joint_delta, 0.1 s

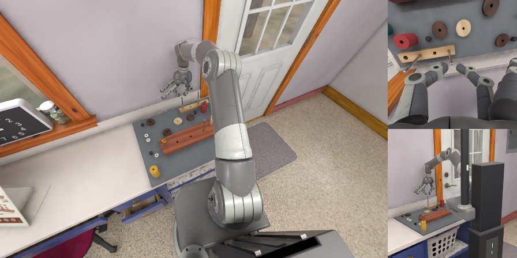R joints 11 56 20 62 -32 75 -105, 768 21 963, 0 11 -99, 0 99 11, 18, tips 0 -22 176, 30 125 157, 0 19 178, -30 124 157. Torso joints 804. Base. Head -15 56. Camera 10 139 1662, 55 -14 -83, -25 -97 0

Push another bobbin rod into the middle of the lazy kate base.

R498515499498502484506499t500500500i500500500m500500500r500500500 B500500500 E501500
